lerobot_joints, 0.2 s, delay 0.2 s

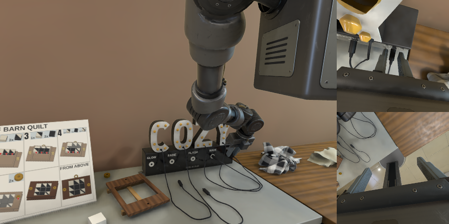R joints 116 18 -97 133 -74 19 -153, 371 -112 411, 0 0 -100, 0 -100 0, 110. L joints 43 0 -58 55 -20 -71 94, 649 60 63, 47 19 -86, 38 -92 0, 24. Torso joints 899. Camera -298 329 432, 98 3 -19, 4 -100 2
{"right_j1.pos": 116.2, "right_j2.pos": 17.5, "right_j3.pos": -96.6, "right_j4.pos": 133.2, "right_j5.pos": -73.5, "right_j6.pos": 19.1, "right_j7.pos": -152.9, "right_grip.pos": 100, "left_j1.pos": 43.3, "left_j2.pos": -0.3, "left_j3.pos": -58.0, "left_j4.pos": 54.8, "left_j5.pos": -20.3, "left_j6.pos": -71.5, "left_j7.pos": 94.4, "left_grip.pos": 22, "t1.pos": 898.9}

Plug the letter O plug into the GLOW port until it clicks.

{"right_j1.pos": 116.3, "right_j2.pos": 17.5, "right_j3.pos": -96.6, "right_j4.pos": 133.3, "right_j5.pos": -73.5, "right_j6.pos": 19.1, "right_j7.pos": -152.8, "right_grip.pos": 100, "left_j1.pos": 36.6, "left_j2.pos": 3.0, "left_j3.pos": -55.1, "left_j4.pos": 73.9, "left_j5.pos": -22.7, "left_j6.pos": -85.2, "left_j7.pos": 96.6, "left_grip.pos": 35, "t1.pos": 898.8}
